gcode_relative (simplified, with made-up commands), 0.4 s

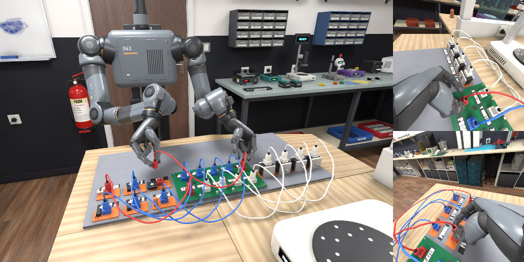R 596 13 89, 59 37 -72, 27 -93 -25, 0, tips 13 36 123, 24 58 125, 6 45 63, -14 43 56. L 575 312 57, 65 -25 -72, -2 -95 31, 9, tips 13 -28 123, 25 -63 124, 6 -44 65, -13 -42 59. Base. Camera 1190 36 444, -90 17 -41, 19 98 -1

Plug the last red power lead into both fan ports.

T1 G91 G1 X-11.6 Y8.0 Z-23.7 A0.0 B-0.1 C0.7 S0.0
T2 G91 G1 X-21.6 Y10.4 Z18.5 A3.4 B3.1 C-6.8 S10.8
T2 M100 (thumb) 1.7 -0.9 1.0
T2 M100 (index) 0.6 0.8 0.9
T2 M100 (middle) 0.0 0.0 5.5
T2 M100 (ring) 0.2 1.2 4.3
